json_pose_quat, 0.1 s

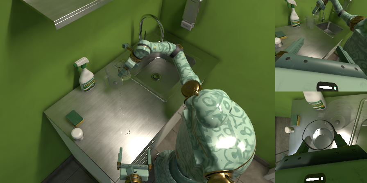R 458 -432 1125, 54 2 -84, -37 -89 -26, 72. L 421 65 1150, -11 -96 -26, -99 11 -1, 110. Camera 475 347 1999, -9 -58 -81, -100 8 5
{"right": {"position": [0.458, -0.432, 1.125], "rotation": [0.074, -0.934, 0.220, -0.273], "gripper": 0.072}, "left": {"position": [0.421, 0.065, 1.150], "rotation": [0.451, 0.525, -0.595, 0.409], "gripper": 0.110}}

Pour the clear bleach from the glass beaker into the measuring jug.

{"right": {"position": [0.458, -0.432, 1.126], "gripper": 0.062}}
